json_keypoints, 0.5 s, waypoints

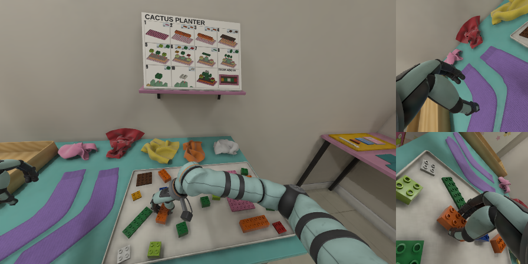R 478 4 30, 0 0 -100, 40 92 0, 26, tips 13 19 104, 17 57 105, 3 58 105. L 522 337 185, 0 0 -100, -100 -8 0, 53, tips 13 -6 104, 18 -72 106, 3 -72 105. Base. Head -15 18. Camera 208 -23 505, 83 -24 -51, -25 -97 6
{"right": {"points": [478.2, 3.5, 149.8, 468.9, -17.2, 29.8, 487.3, 24.8, 29.9], "thumb": [12.9, 19.0, 104.4], "index": [17.4, 57.2, 105.4], "middle": [3.2, 57.7, 104.9]}, "left": {"points": [522.0, 336.6, 305.3, 485.7, 333.6, 185.3, 558.4, 339.6, 185.3], "thumb": [12.6, -6.3, 104.4], "index": [17.8, -71.7, 105.6], "middle": [3.4, -71.9, 105.3]}, "base": [0.0, 0.0, 0.000], "head": [-0.257, 0.310]}

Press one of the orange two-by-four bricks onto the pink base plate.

{"right": {"points": [477.3, -69.9, 183.8, 472.5, -84.4, 63.8, 482.5, -55.3, 63.8], "thumb": [15.8, 50.1, 92.7], "index": [16.8, 36.2, 97.5], "middle": [3.3, 45.8, 101.1]}, "left": {"points": [521.9, 336.6, 305.4, 485.6, 333.7, 185.4, 558.3, 339.7, 185.4], "thumb": [12.8, -7.0, 104.8], "index": [17.7, -72.2, 105.6], "middle": [3.5, -72.1, 105.3]}, "base": [-0.1, 0.1, 0.000], "head": [-0.257, 0.311]}
